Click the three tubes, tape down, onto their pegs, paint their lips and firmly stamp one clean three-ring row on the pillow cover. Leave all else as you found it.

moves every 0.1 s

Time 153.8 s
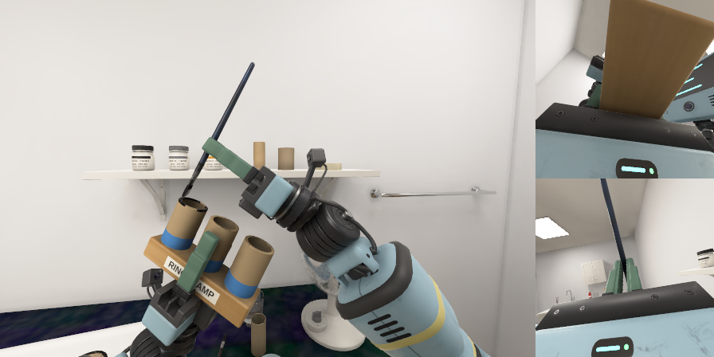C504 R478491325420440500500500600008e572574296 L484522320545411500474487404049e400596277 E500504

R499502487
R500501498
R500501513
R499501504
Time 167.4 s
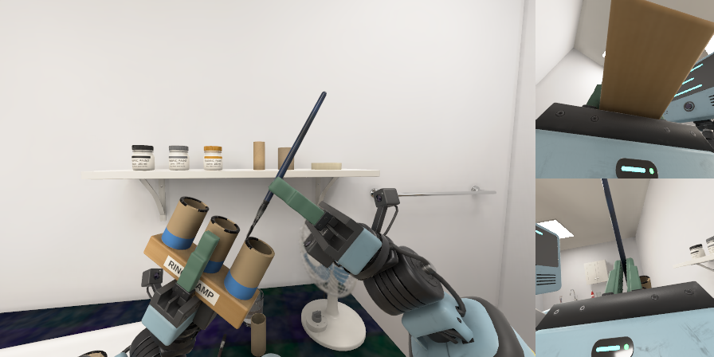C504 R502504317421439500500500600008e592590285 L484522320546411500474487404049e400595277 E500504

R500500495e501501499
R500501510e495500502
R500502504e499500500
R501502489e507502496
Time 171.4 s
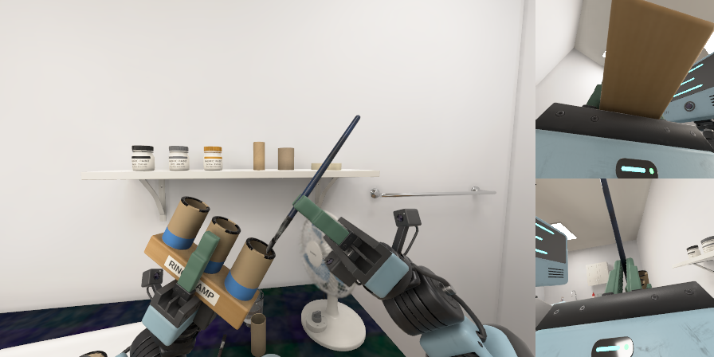C504 R510510317423436499499500600008e594599280 L484522320545411500474486404049e400596277 E500504

R501500495
R500500510
R498500504
R497499489
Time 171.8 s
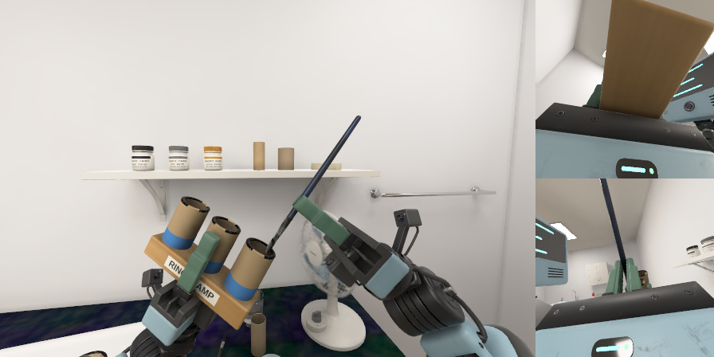C504 R510510317423436499500500600008e593599280 L484522320545411500474486404049e400596277 E500504

R499499496
R500500511
R500501504
R500499488
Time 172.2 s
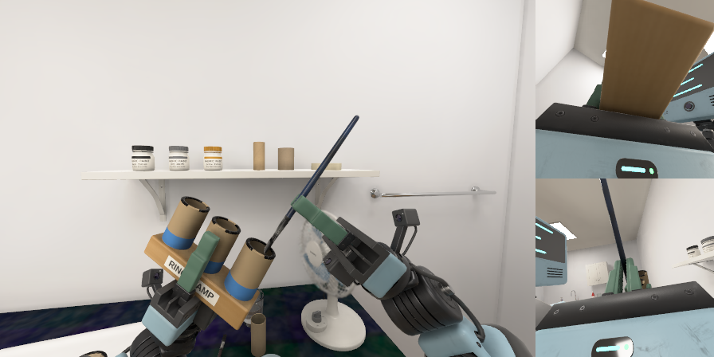C504 R509510317423436499500500600008e593599280 L484522320545411500474486404049e400596277 E500504

R505494490
R509488503
R512480507
R513476503
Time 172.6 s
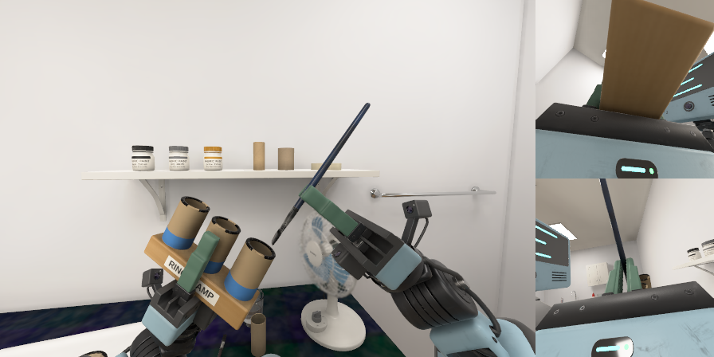C504 R512505316423436500500500600008e596595281 L484522320545411500474486404049e400596277 E500504

R509482500
R504493499
hold
hold
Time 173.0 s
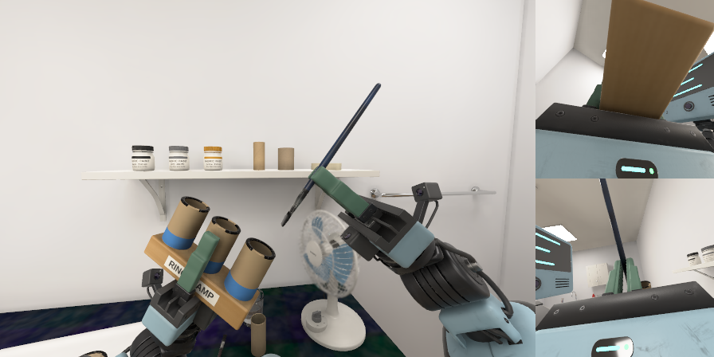C504 R515500316423436500500500600008e598592282 L484522320545411500474487404049e400596278 E500504

R493515499500500497500e506502496
R487528499499500494500e507505494
R488525503e501507496
R492514505500500498500e496506499
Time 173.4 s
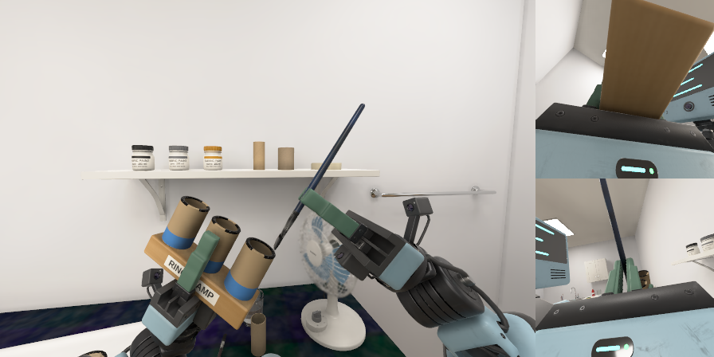C504 R511508316420440500500501600008e599594280 L484522320545411500474486404049e399596278 E500504

R497506496
R499503487
R499502497
R499501512
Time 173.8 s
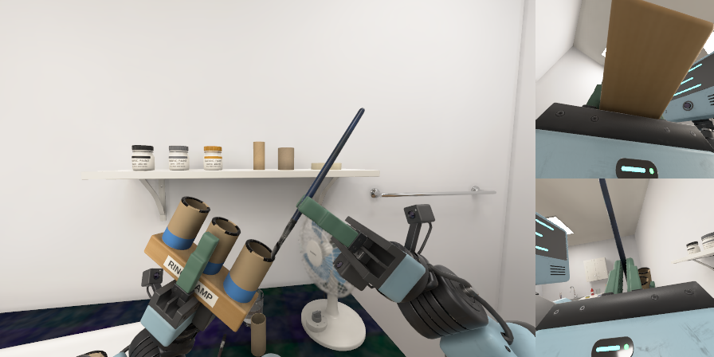C504 R510510315420441500500500600008e599595280 L484523320546411500473486405050e399595278 E500504

R499502504
R499501489
R501500496
R500500510
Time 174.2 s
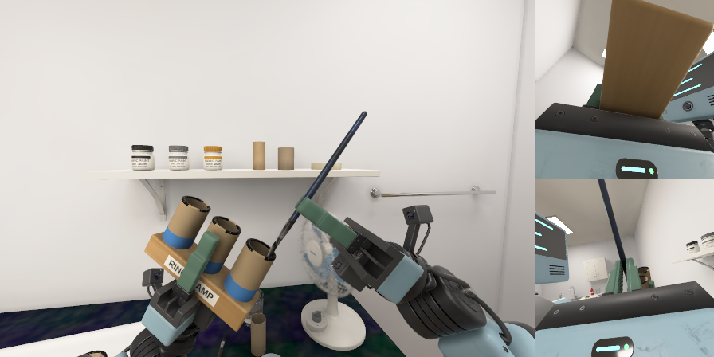C504 R510510315419441500501500600008e599595280 L484522320546411500473487405049e399595278 E500504

R500500504
R500500489
R501500496
R500500510
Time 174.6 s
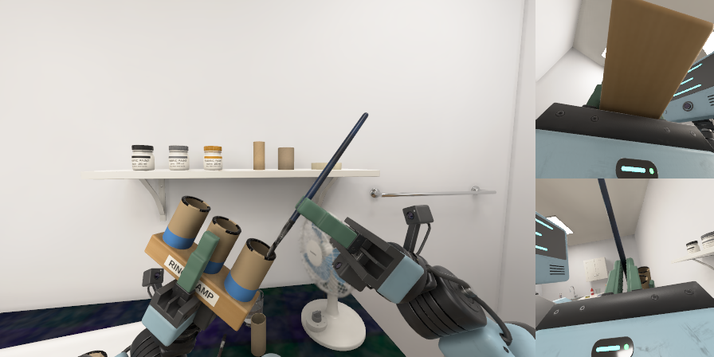C504 R510510315419441500501500600008e599595280 L484522320546411500473487405049e399595278 E500504

R499500504
R500501489
R501500495
R500500510
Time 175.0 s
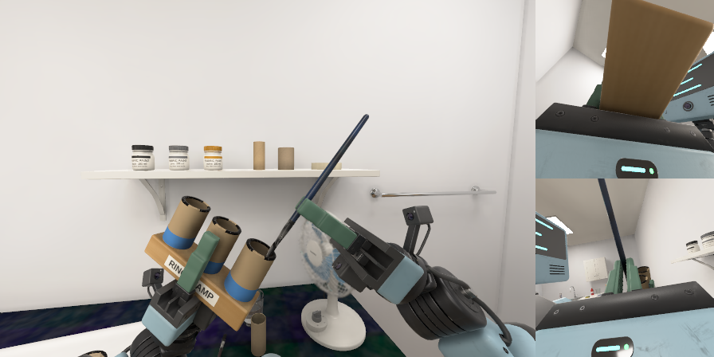C504 R510510315419441501501500600008e599595280 L484522320546411500473487405049e399595278 E500504

R499500504
R500501489
R501500495
R500500510
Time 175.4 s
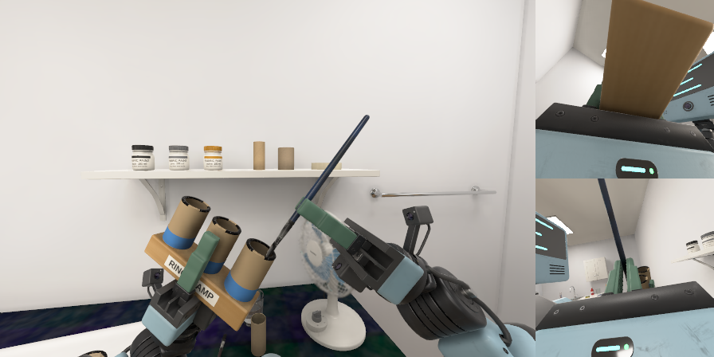C504 R510511315419441500501500600008e599596280 L484522320546411500473487405049e399595278 E500504

R498500504
R498500489
R499500495
R500500511
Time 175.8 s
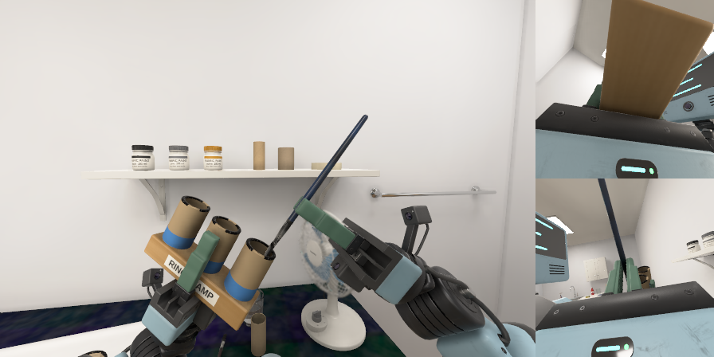C504 R510511315419441500501500600008e598596280 L484522320546411500473487405049e399596278 E500504

R499500504
R500499488
R505494490
R509487503
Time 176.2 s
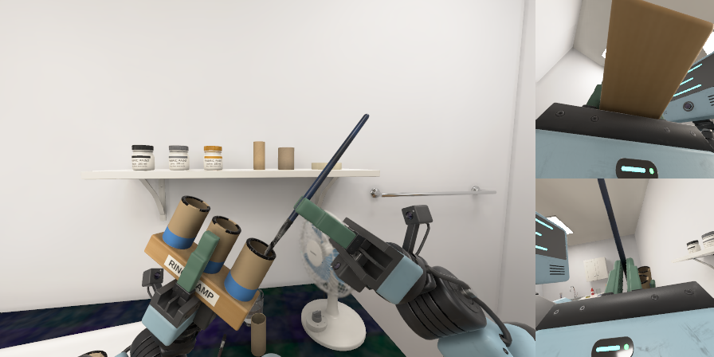C504 R510510314419441500501500600008e599595280 L484522320545411500473487405049e399596278 E500504

R512479507
R512475504
R509483500
R503494499
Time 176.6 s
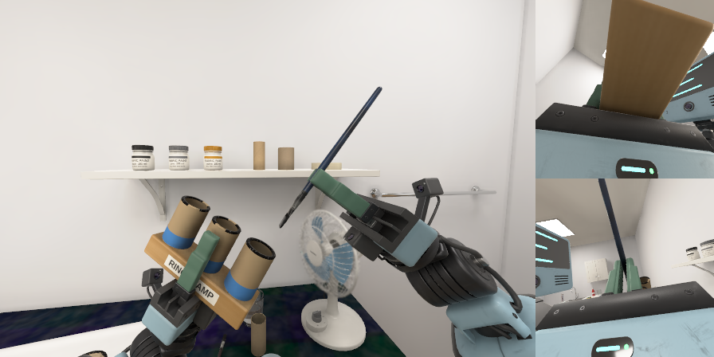C504 R515501316419441500500500600008e602588282 L484522320545411500474487404049e400596278 E500504

hold
hold
R494515500500500496500
R489527500500500493500
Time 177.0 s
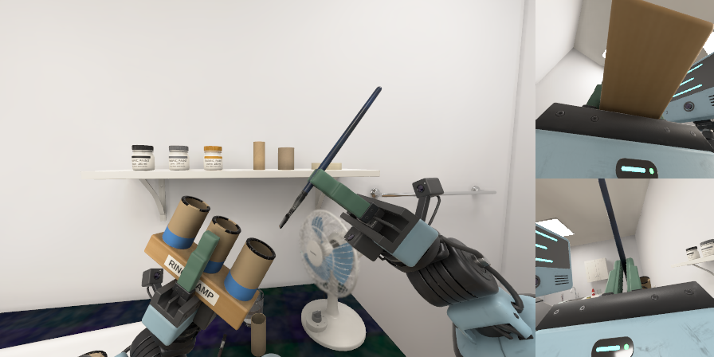C504 R514503316418443500500500600008e602588281 L484522320545411500474487404049e400596278 E500504

R489524503500500494500e503503497
R493514505e499502499
R497506496e502502497
R499503487e506502495
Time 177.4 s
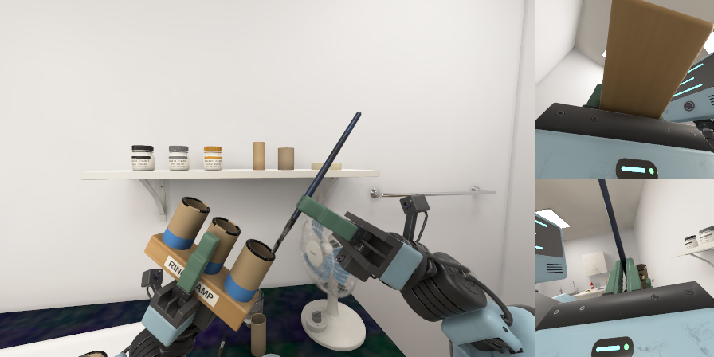C504 R511510316415447501501500600008e603590280 L484523320546411500473486405049e399595277 E500504

R499502497500499500500e501500500
R499501511
R498501504
R499501489
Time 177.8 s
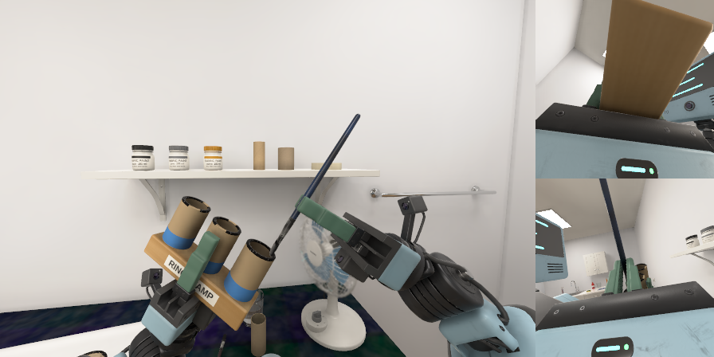C504 R510510316415447500499500600008e603590280 L484522320546411500474486404050e399595277 E500504

R501500496
R500501510
R500501504
R500500489
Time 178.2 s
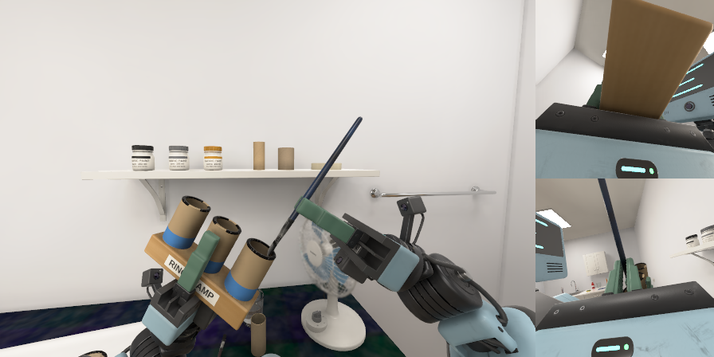C504 R510511316415447499499500600008e602590280 L484522320545411500474486404049e400596277 E500504

R501499496
R500500510
R499501504
R500501489
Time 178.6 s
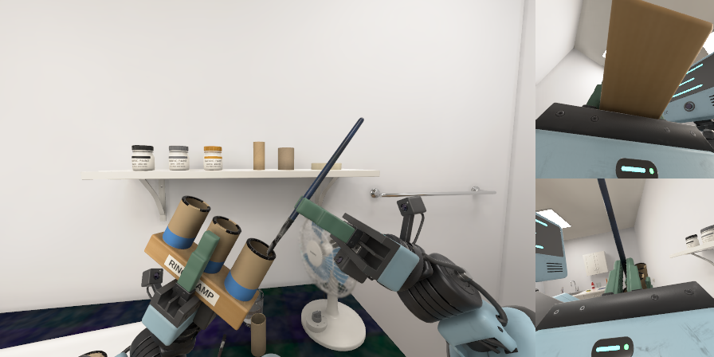C504 R510511316415447499499500600008e602591280 L484522320545411500474486404049e400596277 E500504

R501500495
R500500510
R499500504
R500500489
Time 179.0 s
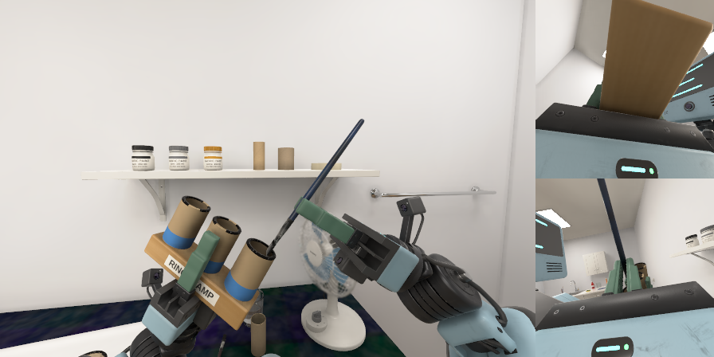C504 R510511316415447500499500600008e602591280 L484522320545411500474486404049e400596277 E500504

R501500495
R500500510
R498500504
R498499489
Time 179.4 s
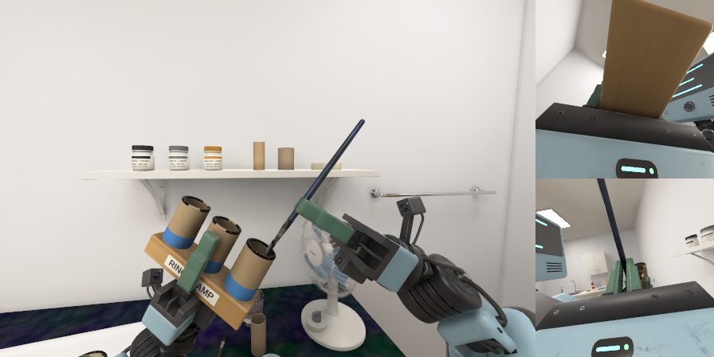C504 R510511316415447499499500600008e602591280 L484522320545411500474486404049e400596277 E500504

R499499496
R500500511
R499501503
R500500487
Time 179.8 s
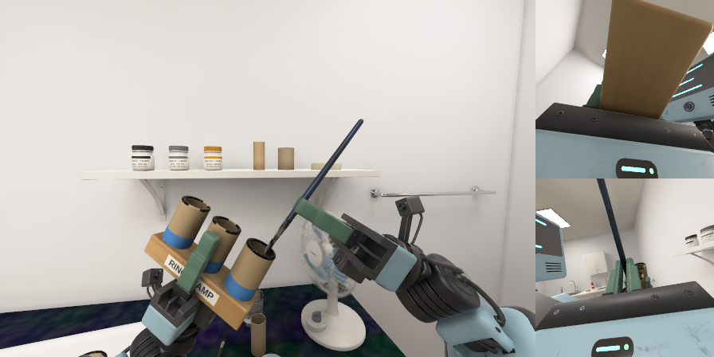C504 R510511316415447500499500600008e602591280 L484522320545411500474486404049e400596277 E500504

R505494490
R509487503
R512478508
R512474505
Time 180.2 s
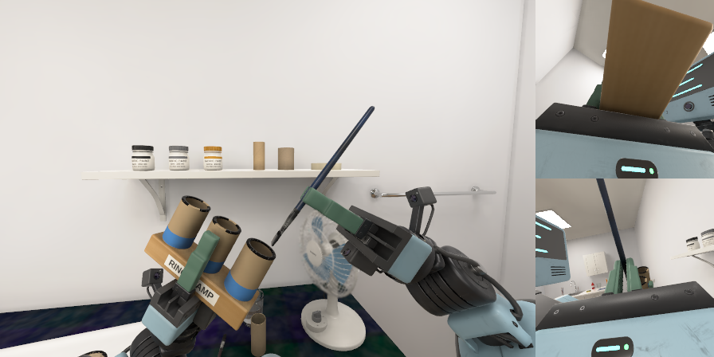C504 R513506316415447500500500600008e604587281 L484522320545411500474486404049e400596277 E500504

R508482500
R503493499
hold
hold
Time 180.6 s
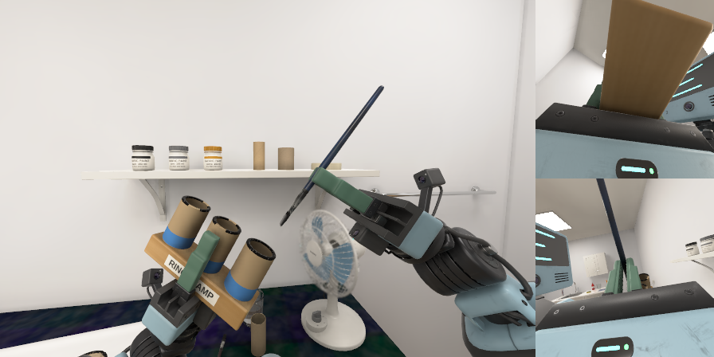C504 R515501316415447500500500600008e605583281 L484522320545411500474487404049e399596278 E500504

R494516499500500496500
R489529499500500493500
R490525503500500495500
R493515505
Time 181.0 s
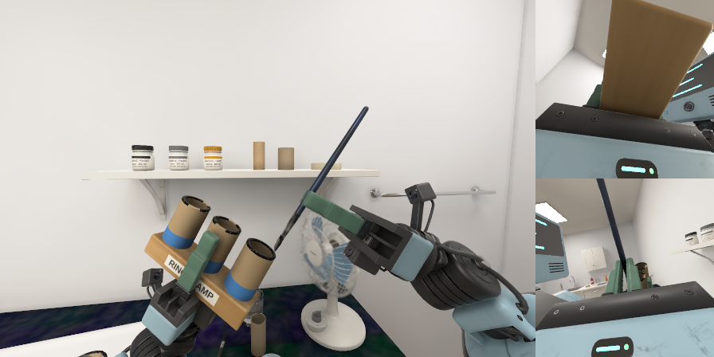C504 R512509316412452500500500600008e606586280 L484522320545411500474487404049e399596278 E500504

R497506496500500499500
R498503487
R499501497
R499502511
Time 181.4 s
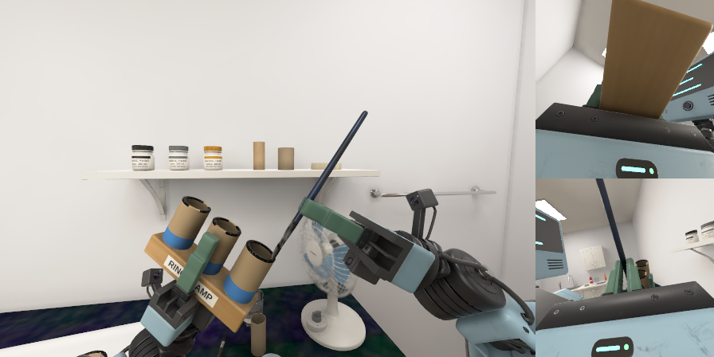C504 R511511315412453500500500600008e607586280 L484523320546411500474486405050e399595278 E500504

R499502504
R499501489
R500500496
R499501510
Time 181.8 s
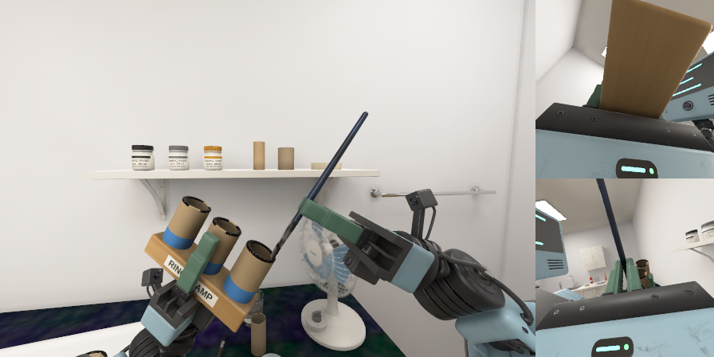C504 R511511315412453500500500600008e606586280 L484522320546411500474486405050e399595278 E500504

R499502504
R499502490e508498495
R500501496
R499501510
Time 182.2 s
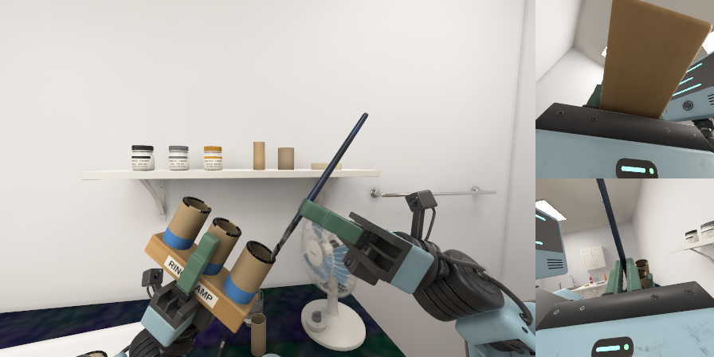C504 R511511315412452500500500600008e607586279 L484523320546411500473487405049e399595278 E500504

R499502504
R499502490
R500500496
R500500510
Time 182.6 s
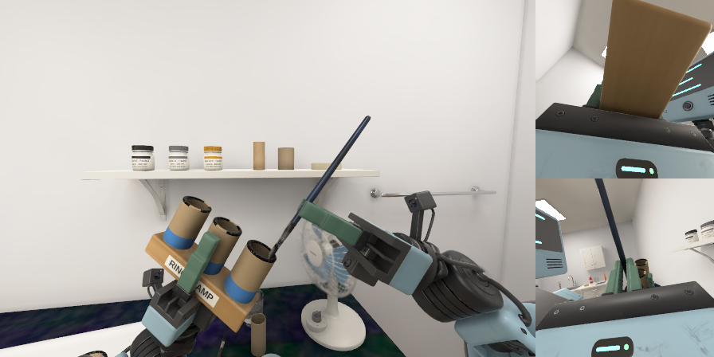C504 R510512315412453500500500600008e607587280 L484522320546411500473487405049e399595278 E500504

R500501503
R500500489
R501499496
R500500510
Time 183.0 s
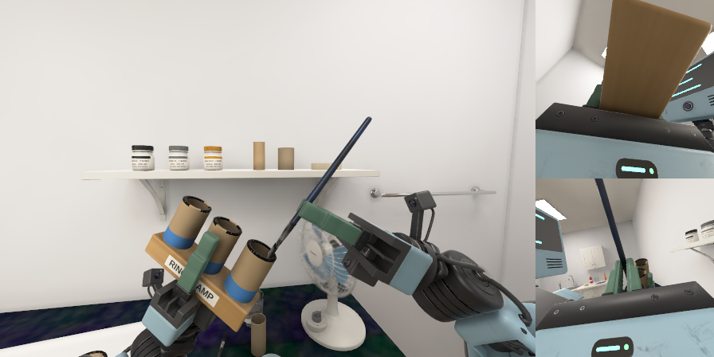C504 R511512315412453500500500600008e607587280 L484522320545411500473487405049e399596278 E500504

R499500503
R498500489
R499499496
R500500511
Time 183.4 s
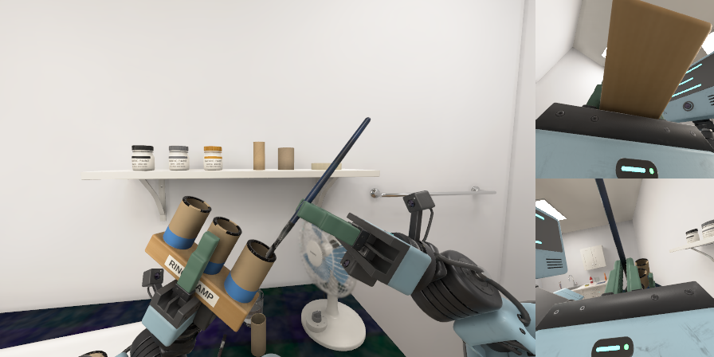C504 R510511315412453500500500600008e606586280 L484522320546411500473487405049e399596278 E500504

R500501504
R500499487
R504494490
R508488502
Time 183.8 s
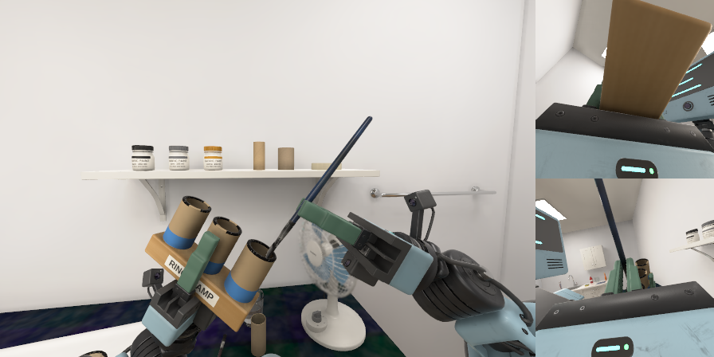C504 R511511314412453500500500600008e607586279 L484522320545411500473487405049e399596278 E500504

R512478508
R513473505
R509481500
R503493499
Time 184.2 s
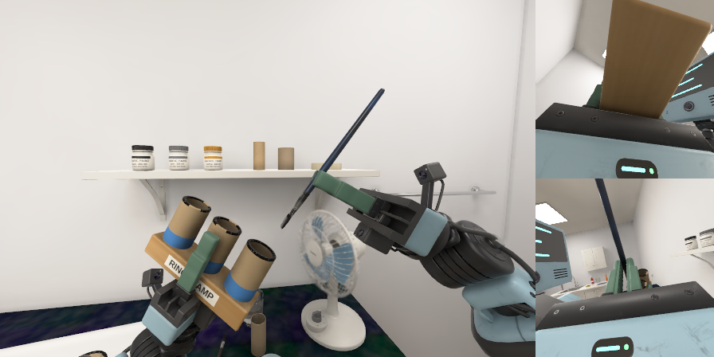C504 R515502316412453500500500600008e609579281 L484522320545411500474487404049e400596278 E500504

hold
hold
R493515499501500495500
R487528499501500490500
